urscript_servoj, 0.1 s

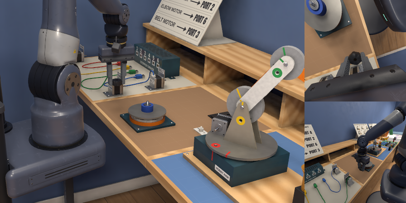R joints -22 13 114 0 52 -49, 340 114 90, 0 0 -100, -95 32 0, 33. Torso joints 425. Camera -447 -1011 573, 60 71 -38, 77 -63 3
servoj([-0.3842, 0.2279, 1.9971, 0.0017, 0.9118, -0.8635])
rq_move(179)
set_torso([0.425])

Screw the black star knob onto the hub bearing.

servoj([-0.3028, 0.1767, 1.9978, 0.0019, 0.9633, -1.1119])
rq_move(199)
